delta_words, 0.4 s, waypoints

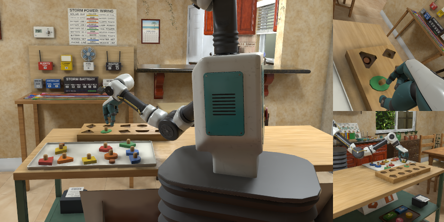R -261 374 1476, 0 100 0, -63 0 78, 15, tips 16 26 124, 15 69 125, 7 43 72, -10 40 64, -21 39 57. Base. Camera 461, 0 21 98, 100 -2 0

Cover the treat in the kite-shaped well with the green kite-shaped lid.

R right 90 down 12 near 90 ccw 25 close 1t500500500i500500499m500501502r500500501l500501502
